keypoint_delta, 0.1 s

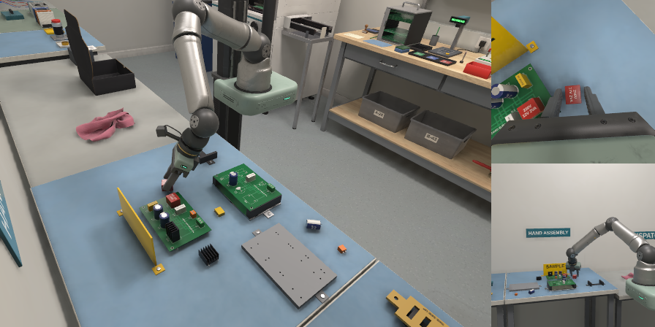R -190 602 709, -49 87 -8, -14 1 99, 40. Base. Camera 1485, 4 59 81, 100 -7 0

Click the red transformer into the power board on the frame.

R500500500500500501500500501 B500500500
